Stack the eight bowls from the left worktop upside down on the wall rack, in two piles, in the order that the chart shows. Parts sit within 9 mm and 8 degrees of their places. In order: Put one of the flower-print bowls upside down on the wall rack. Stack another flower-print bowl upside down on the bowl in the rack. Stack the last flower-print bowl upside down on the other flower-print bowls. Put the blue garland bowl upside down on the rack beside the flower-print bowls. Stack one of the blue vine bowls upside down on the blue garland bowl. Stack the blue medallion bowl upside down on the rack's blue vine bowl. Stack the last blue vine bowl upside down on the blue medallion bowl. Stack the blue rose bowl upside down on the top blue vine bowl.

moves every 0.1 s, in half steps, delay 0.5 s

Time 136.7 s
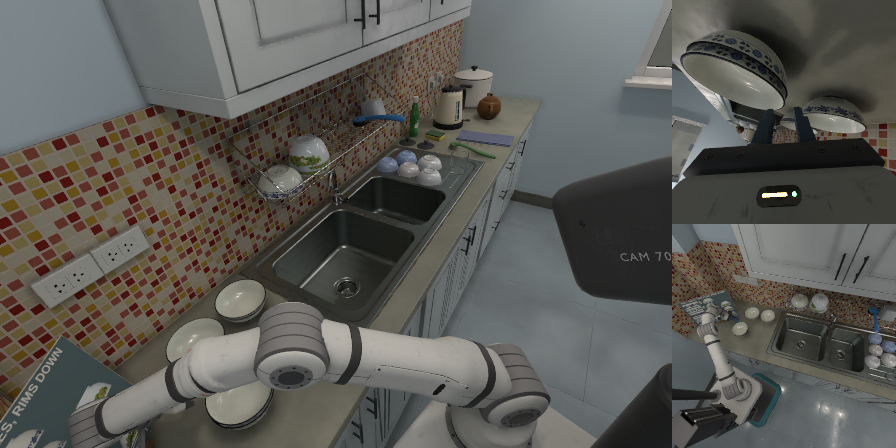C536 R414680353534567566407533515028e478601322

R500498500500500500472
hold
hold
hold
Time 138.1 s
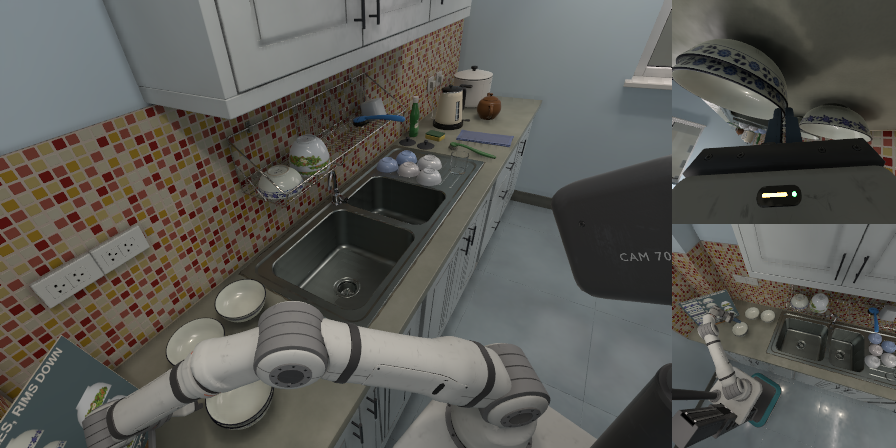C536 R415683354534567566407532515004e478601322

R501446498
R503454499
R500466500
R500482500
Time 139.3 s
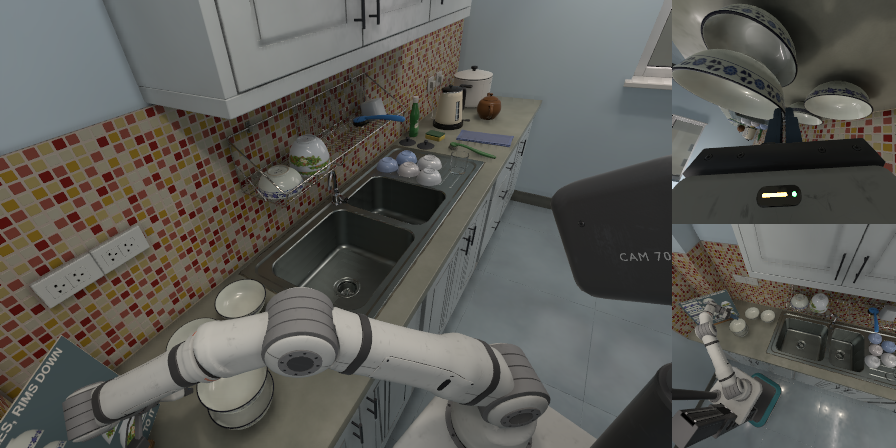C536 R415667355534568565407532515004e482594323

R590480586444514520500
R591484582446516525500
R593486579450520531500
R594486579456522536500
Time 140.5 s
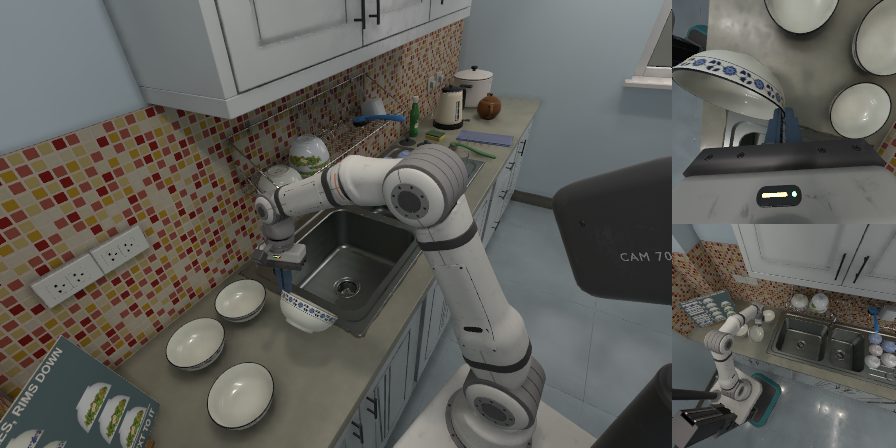C536 R464656402488597478405496531004e533560358

R602522578484524532500
R603522579488526534500
R603522579489526537500
R603520579492526540500
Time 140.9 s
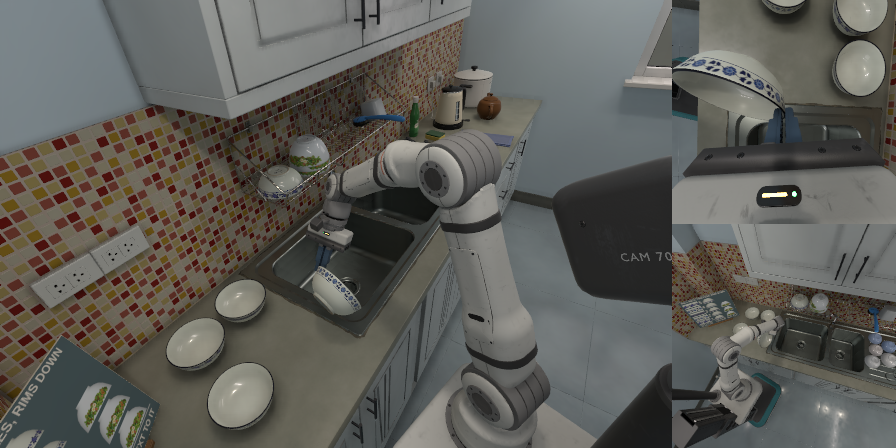C536 R484659420461587470416480551004e545559367

R604520581495528542500
R607518580499528543500
R608516579503530545500
R609514581505534544500
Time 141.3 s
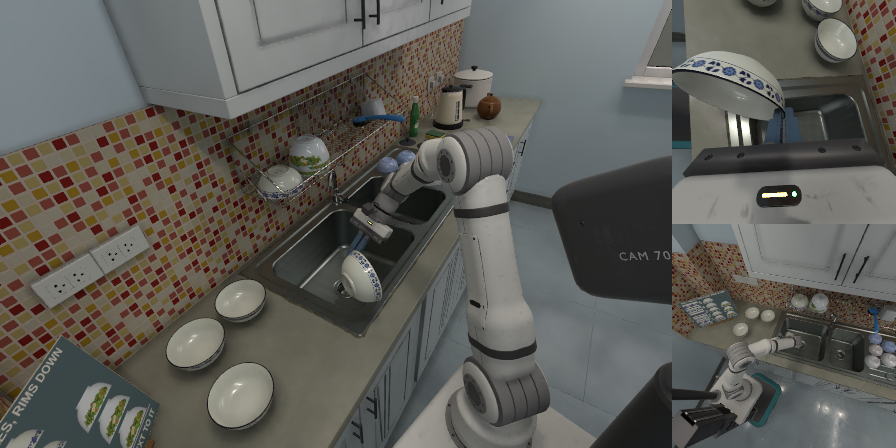C536 R506664436435571472434466567004e556564380

R612514580507536544500
R612512580512536544500
R614512579514540543500
R617510578515542541500
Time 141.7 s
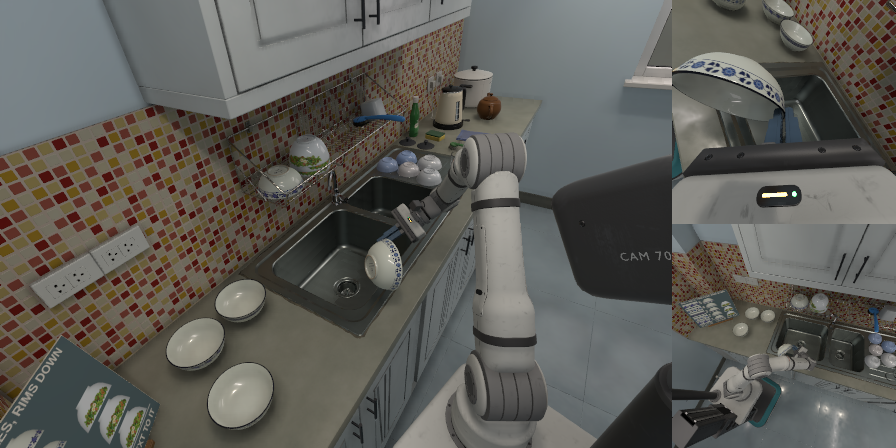C536 R529668454412546488463450578004e573575395

R620508580515544541500
R622506580517546542500
R622506580517548542500
R624506577517548542500
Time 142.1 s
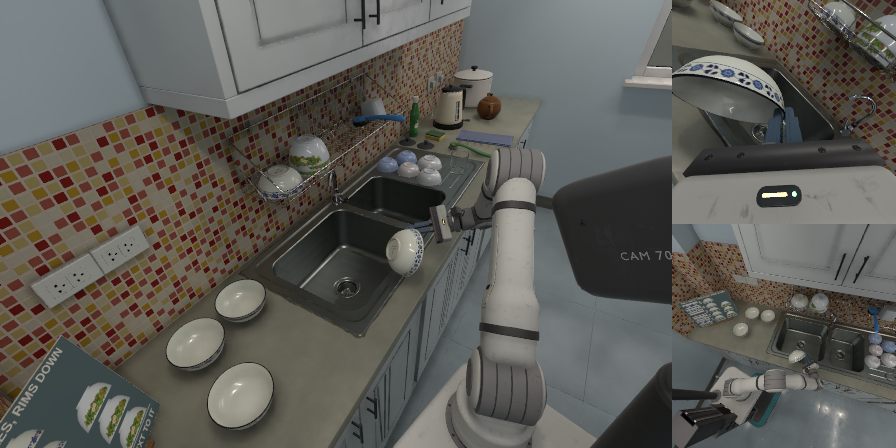C536 R553671471403515517503438578004e591590405

R624506572518548545500
R621510569518548545500
R618516561519546547500
R612522554521544548500
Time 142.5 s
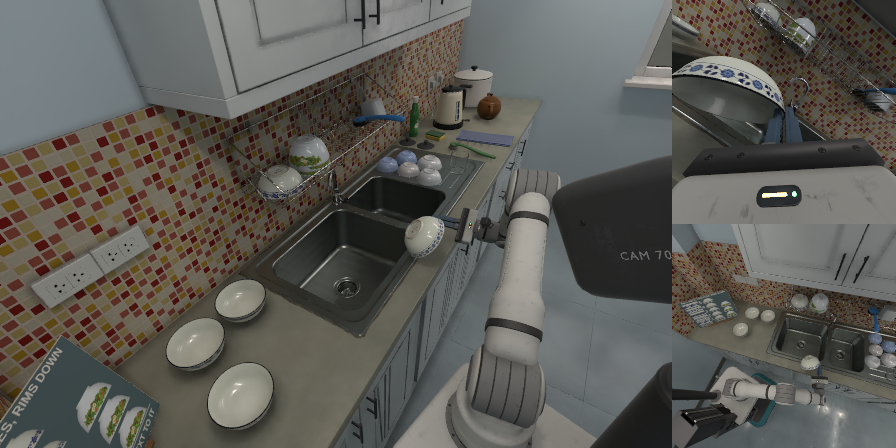C536 R579673488414483548547436561004e605607410

R596536545521540548500
R577548535520534545500
R548560525517524538500
R523564516512516527500
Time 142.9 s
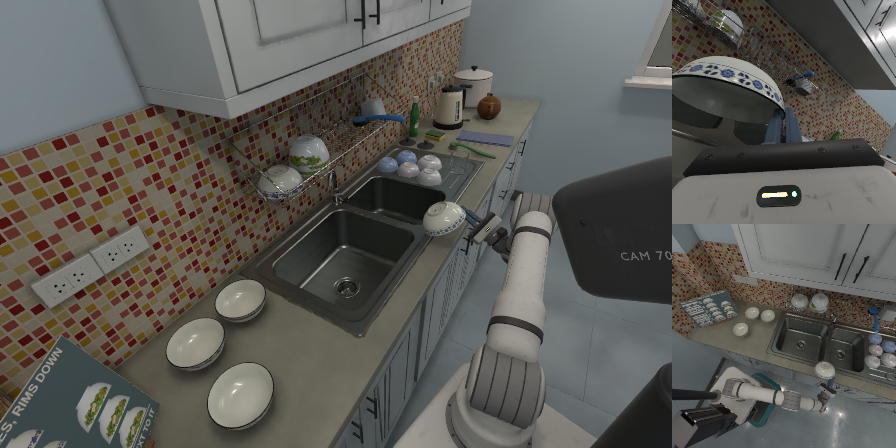C536 R606675502445453569581450530004e612627415

R502556510506508516500
R492540508503502508500
R491520505
R492506503
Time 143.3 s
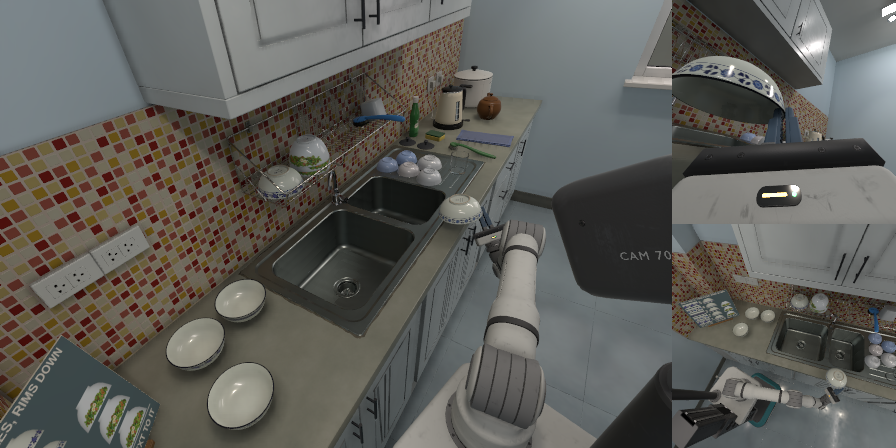C536 R624686510482431570597475501004e610651419

hold
R497496501500500504500
hold
hold
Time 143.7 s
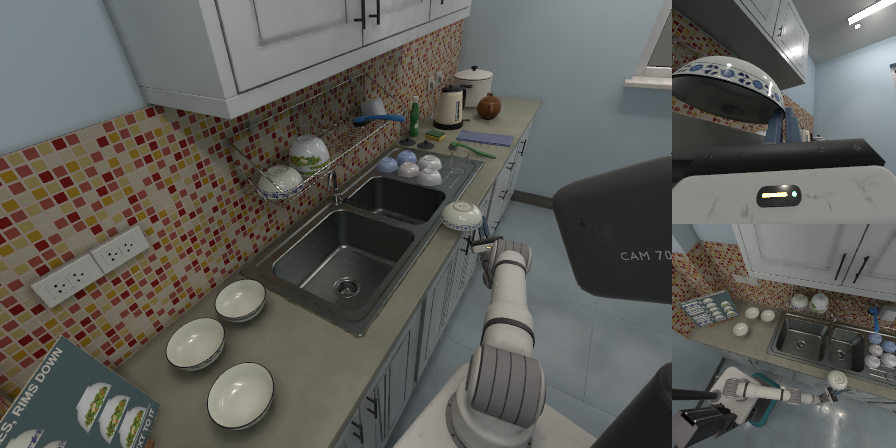C536 R625695511489428568598482496004e607663419

hold
hold
R499506502504498502500
R497516503506496502500
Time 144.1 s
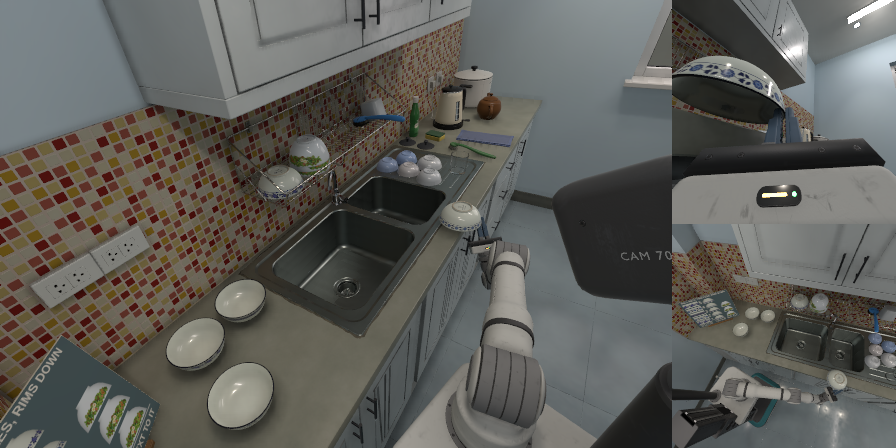C536 R624695511490428569599483497004e607663420

R496524505506496502500
R496520505506496502500
R497516503
R497510501502498501518
R498504499
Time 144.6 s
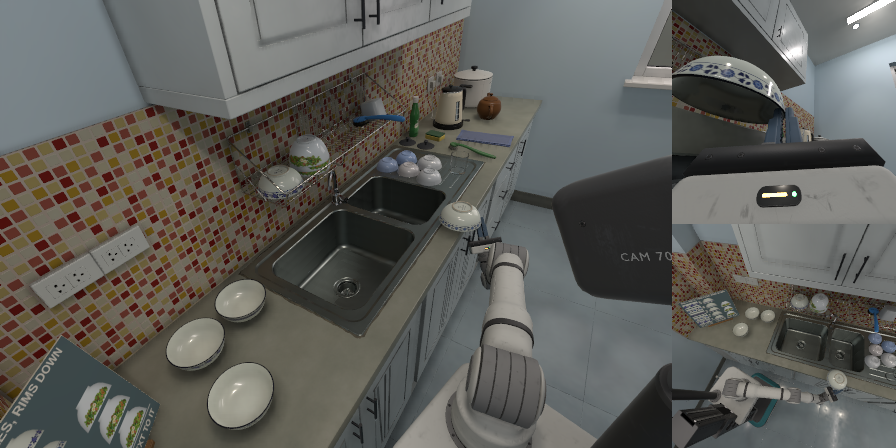C536 R624697511489426567599484498004e606667419

hold
hold
R500502500
R502512496
